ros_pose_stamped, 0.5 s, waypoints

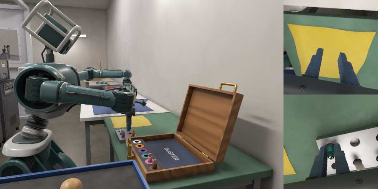R 410 42 42, -1 0 -100, 12 -99 -1, 15. L 435 398 113, -2 -25 -97, 100 -6 -1, 30. Base. Camera 307 -991 387, 17 97 -15, 99 -17 1
right_pose: {position: {x: 0.4101, y: 0.0415, z: 0.0424}, orientation: {x: -0.998, y: -0.060, z: 0.003, w: 0.002}}
right_gripper: {position: 0.0149}
left_pose: {position: {x: 0.4350, y: 0.3980, z: 0.1134}, orientation: {x: 0.722, y: 0.680, z: -0.096, w: 0.085}}
left_gripper: {position: 0.0303}
base: {forward: 0.0000, left: 0.0000, turn_left: 0.000}

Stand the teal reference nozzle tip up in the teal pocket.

right_pose: {position: {x: 0.4109, y: 0.0242, z: 0.1023}, orientation: {x: -0.998, y: -0.056, z: 0.000, w: -0.002}}
right_gripper: {position: 0.0049}
left_pose: {position: {x: 0.4350, y: 0.3979, z: 0.1134}, orientation: {x: 0.723, y: 0.679, z: -0.095, w: 0.085}}
base: {forward: -0.0003, left: -0.0001, turn_left: 0.000}
